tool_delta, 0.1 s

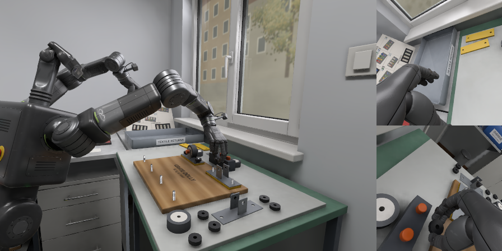R 135 269 826, 0 100 0, 45 0 -89, 22, tips 15 27 125, 24 62 126, 6 65 125, -10 41 58, -22 41 53. L -268 57 1016, 0 100 0, -49 0 -87, 96, tips 15 12 123, 21 -106 124, 4 -106 125, -13 -107 122, -28 -104 102. Base. Camera 335, 0 15 99, 100 -2 0

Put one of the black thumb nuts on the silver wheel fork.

R495505486499500466485t502517495i498490497m500494498r500501498l500500499 L500500500500500500500 B500500500
